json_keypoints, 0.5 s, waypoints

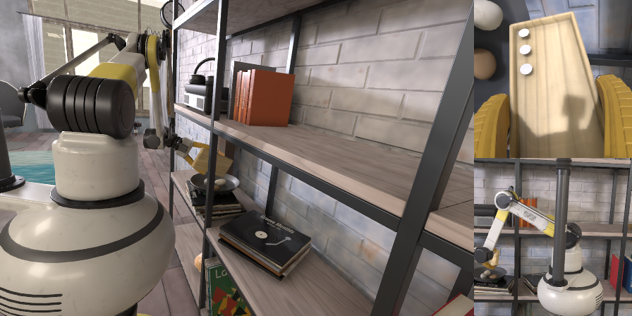R 623 -135 236, 6 -91 -42, 19 -40 90, 96. Camera -421 -318 572, 96 6 -28, 9 -99 10
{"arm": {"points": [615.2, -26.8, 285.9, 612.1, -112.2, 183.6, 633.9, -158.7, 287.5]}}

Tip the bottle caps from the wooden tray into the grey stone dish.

{"arm": {"points": [627.7, -15.2, 276.2, 613.6, -121.9, 201.1, 666.1, -139.8, 291.6]}}
